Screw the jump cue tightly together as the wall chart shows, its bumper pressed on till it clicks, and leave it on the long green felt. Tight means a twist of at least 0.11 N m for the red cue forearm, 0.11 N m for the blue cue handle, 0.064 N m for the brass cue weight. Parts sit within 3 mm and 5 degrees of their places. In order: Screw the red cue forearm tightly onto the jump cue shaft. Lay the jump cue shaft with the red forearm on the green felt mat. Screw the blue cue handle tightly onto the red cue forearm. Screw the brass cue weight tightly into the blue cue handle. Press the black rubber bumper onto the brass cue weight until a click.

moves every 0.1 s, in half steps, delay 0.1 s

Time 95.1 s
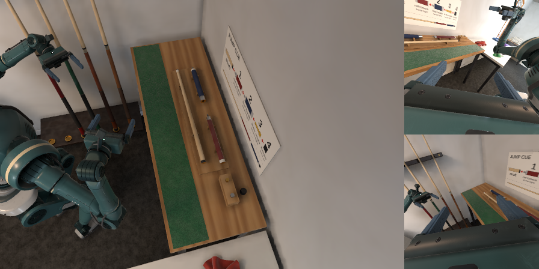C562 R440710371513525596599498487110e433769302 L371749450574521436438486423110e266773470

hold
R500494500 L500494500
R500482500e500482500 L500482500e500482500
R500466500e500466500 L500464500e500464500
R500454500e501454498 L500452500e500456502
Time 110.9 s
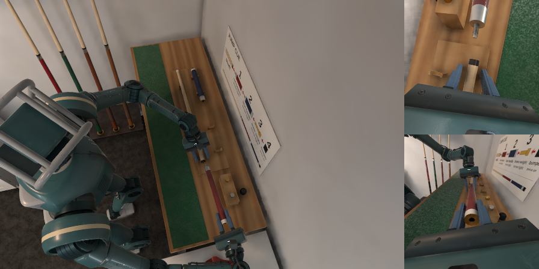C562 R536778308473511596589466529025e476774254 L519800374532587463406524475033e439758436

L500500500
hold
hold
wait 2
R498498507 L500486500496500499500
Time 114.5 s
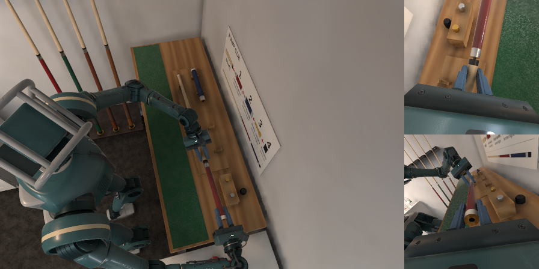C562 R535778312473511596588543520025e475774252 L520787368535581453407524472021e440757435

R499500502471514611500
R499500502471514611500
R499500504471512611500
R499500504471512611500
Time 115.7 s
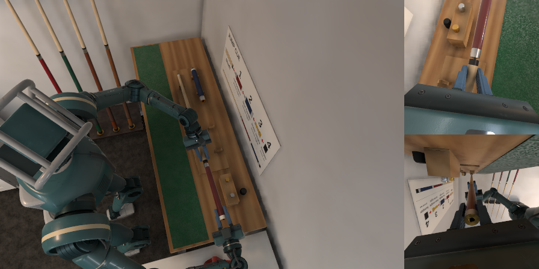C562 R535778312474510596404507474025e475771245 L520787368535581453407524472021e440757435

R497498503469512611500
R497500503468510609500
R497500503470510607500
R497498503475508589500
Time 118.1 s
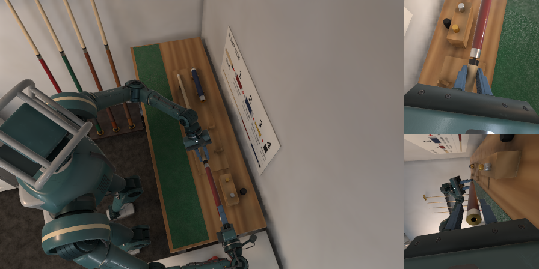C562 R535778312473510596539592501040e475774251 L520787368535581453407524472021e440757435

R500500500531486387500 L500500500
R500500500531488387500
R498500500531488387500
R498500500531486387500e498506515
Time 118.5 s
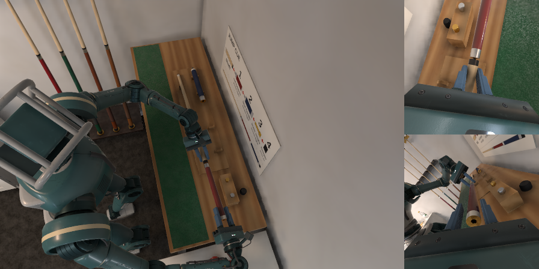C562 R535778312474511596593528523040e474775253 L520788368535581453407524472021e440757435

R500500500531486387500
R500500500530486385500
R500500498531486387500
R500500498531486387500
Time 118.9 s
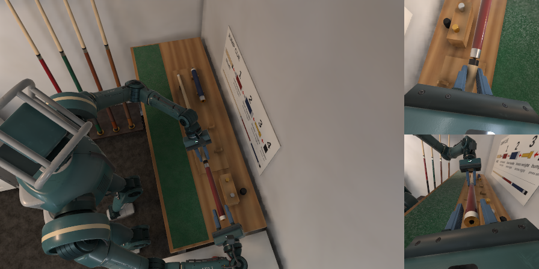C562 R535778312473511596577443528040e474776255 L520788368535581453407524472021e440757435

R500500500529488395500e497508511
R498500500518492433500
hold
R500500500499500496500
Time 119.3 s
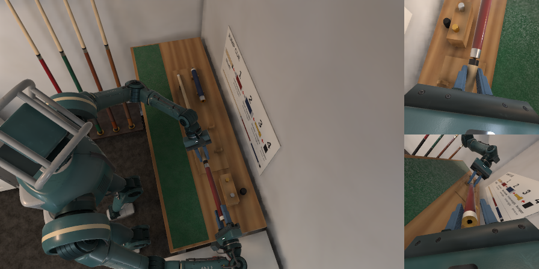C562 R534778312474511596538410520040e474777256 L520788368535581453407524472021e440757435

hold
hold
R501504498502500501500
R501506498504500501460
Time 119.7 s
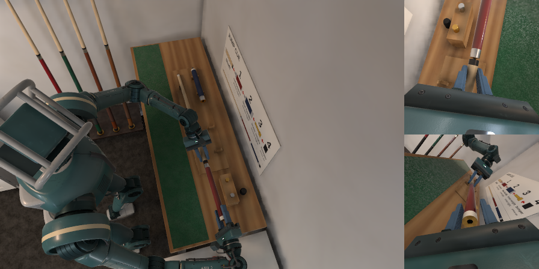C562 R535778312474511596538410520040e474777256 L520788368535581453407524472021e440757435

R502504500
hold
hold
hold
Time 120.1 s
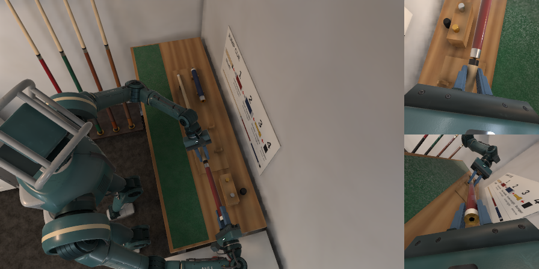C562 R535779312474510596538409519025e474777257 L520788368535581453407524472021e440757435

hold
R500500500498502509500
R500500500488506549500
R500500500476510591500
R500500500471512611500
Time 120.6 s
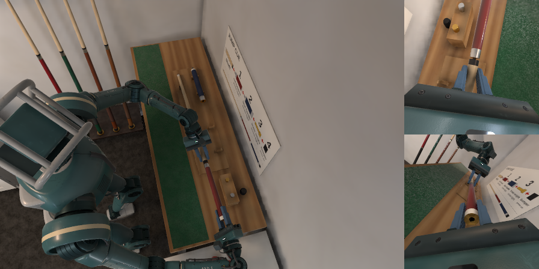C562 R535779312474510596567430525025e474777255 L520788368535581453407524472021e440757435

R500500502469514613500e499498496
R499500502469514613500
R499500502471514613500
R500500500471512613500
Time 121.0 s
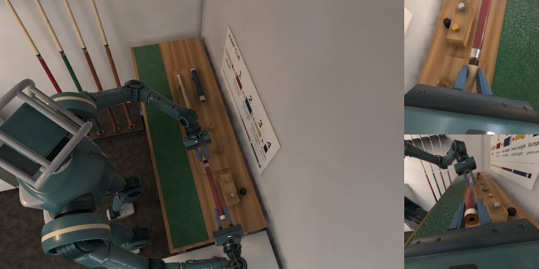C562 R535779312474510596596512524025e474776254 L520788368535581453407524472021e440757435

R500500500470512615500
R498500500470514615500e498498492
R499500502470514615500
R500500502471512613500
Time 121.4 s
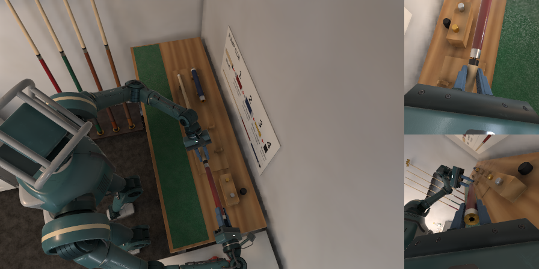C562 R535779312475510596553585505025e474775251 L520788368535581453407524473021e440757435

R500500502472512615500
R498498500472512615500
R499498502470514615500e499498490
R499498502469512613500
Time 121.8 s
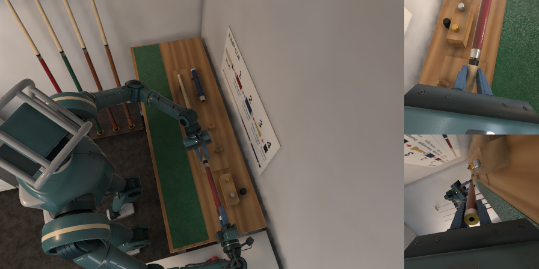C562 R535779312474510596470594482025e474773249 L520787368535581453407524472021e440757435

R499500502470512615500
R499500502470512615500
R499500502471512613500
R499500502470512615500
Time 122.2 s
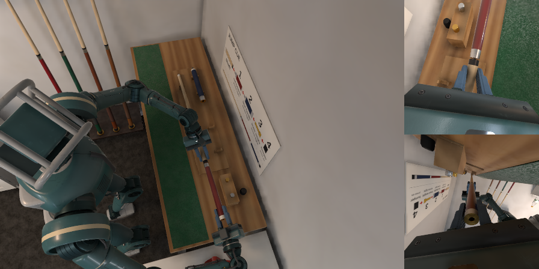C562 R535779312475510596409532473025e475771245 L520787368535581453407524472021e440757435

R499500502471512611500e502494491
R499500502476510591500
R499500502483506564514
R499500502490504534505
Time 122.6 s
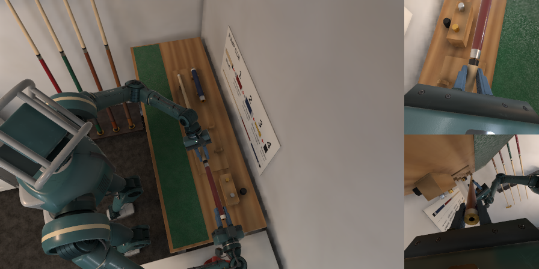C562 R535779312475510596409464480025e475770243 L520787368535581453407524472021e440757435

R499500502497500511500
R500500498500500502500
R501500498504500491525
R500500498512494451500
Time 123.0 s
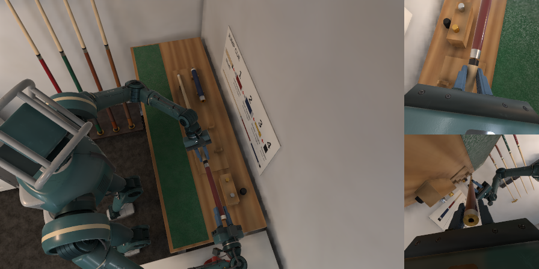C562 R535779313475510596410461480032e475770243 L520788368535581453407524472021e440757435

R500500500524490409500
R500500500529488389500
R500500500529488387500e496512517
R500498500530488385500
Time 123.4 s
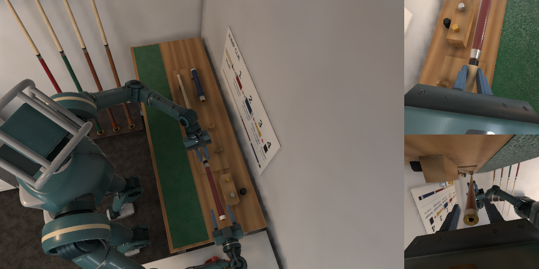C562 R535779312474510596411537472055e475772246 L520788368535581453407524472021e440757435

R500500500530488385500
R502500500529488387500
R500500500529488387500
R500500500530488385500
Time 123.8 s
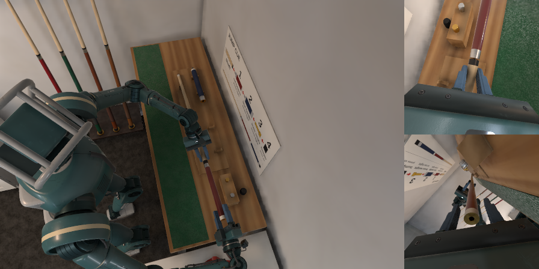C562 R535779313475510596475596484055e474773249 L520788368535581453407524472021e440757435

R500500500531486387500e499510519
R500500500529486387500
R500500500531488387500
R500498500530488385500
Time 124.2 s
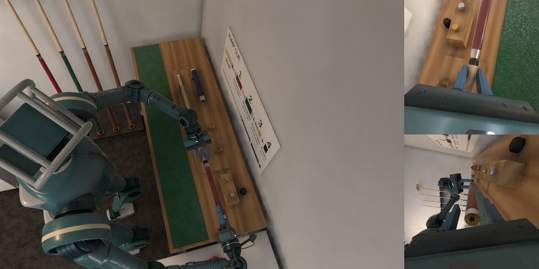C562 R535779312474510596557582507055e474775252 L520788368535581453407524472021e440757435

R500500500530488385500
R500500500531488387500
R500500500529488387500e500506516
R500500500528488385500
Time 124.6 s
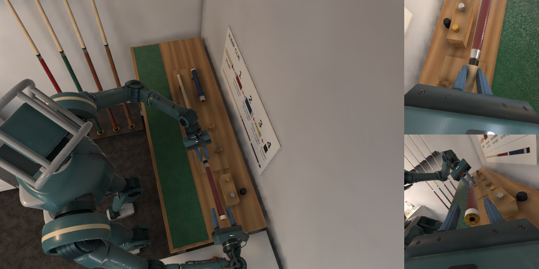C562 R535779313475509596597506525055e473776254 L520788368535581453407524472021e440757435

R500500500528486385460
R500500500529486387460
R500500500528488394460
R500500500518492433460
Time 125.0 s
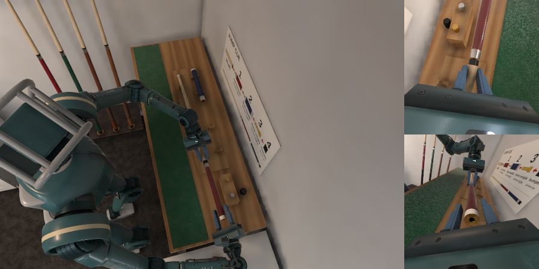C562 R535779313474510596565428525034e474777256 L520788368535581453407524472021e440757435

R500500500506498476466
R500498500501500496500
hold
hold
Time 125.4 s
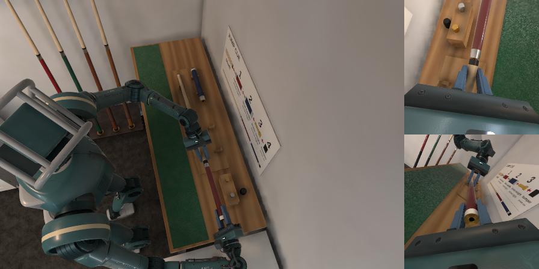C562 R535779313474510596556420523025e474777256 L520787368535581453407524472021e440757435

R500500500
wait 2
R500500500488506549500e500502502
R500500500475510597500
R500500502471512613500
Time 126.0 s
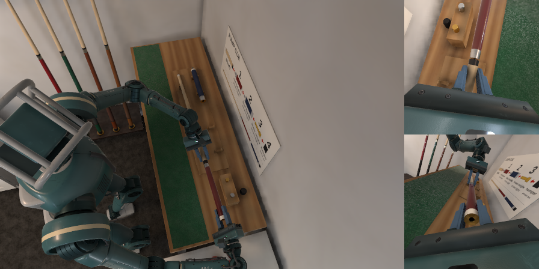C562 R535779313474510596581448527025e474777256 L520788368535581453407524472021e440757435

R500498500471512613500
R498498500472514615500e498500492
R498498500472514615500
R500500502472514615500
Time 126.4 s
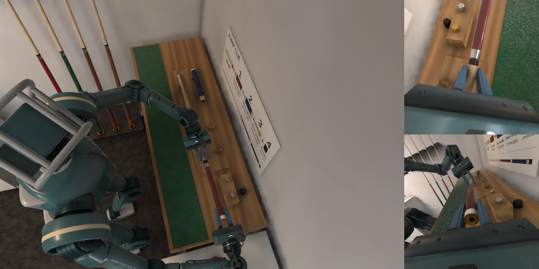C562 R535779313474510596592533521025e474776253 L520787368535581453407524472021e440757435

R500500502472512615500
R500500502470512615500e500496494
R498500500470514615500
R498500500470514615500
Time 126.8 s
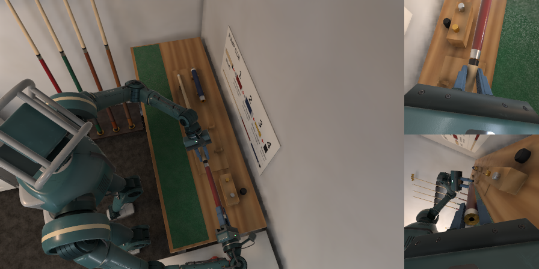C562 R535779313474510596534594499025e474775251 L520788368535581453407524472021e440757435

R500500502470512615500
R500500502471512613500
R498500500471512613500e500496492
R498498500470512615500
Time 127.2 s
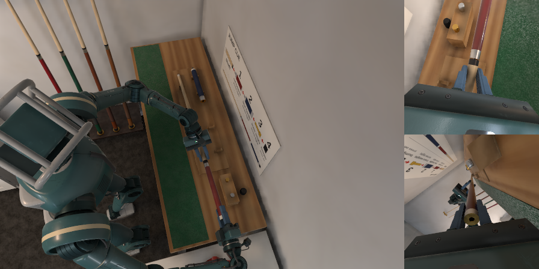C562 R535779313475510596451584478025e474773248 L520787368535581453407524472021e440757435

R499500502470512615500
R499500502472512615500
R499500502472512615500
R499498502470512615500e502492491
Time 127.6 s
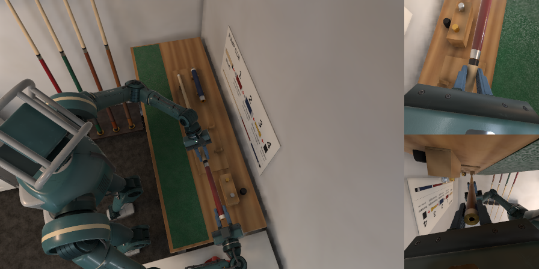C562 R535779313474510596404510473025e475771245 L520788368535581453407524472021e440757435

R499498502470512609500
R499500502477510588500
R499500502483506564514
R499500502491504535505
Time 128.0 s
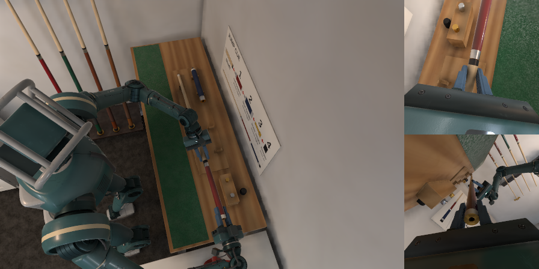C562 R535779313474510596419444484029e475769243 L520787368535581453407524472021e440757435

R500500500
hold
R501500498502498493525
R500500498513494453500
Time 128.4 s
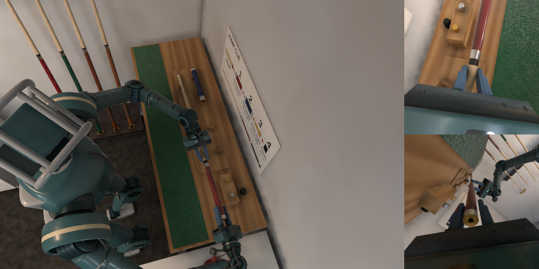C562 R535779313474510596420442485034e476769243 L520788368535581453407524472021e440757435

R500500500523490412500
R500500500528488394500
R500500500530488391500e494514518
R500502500530488391500
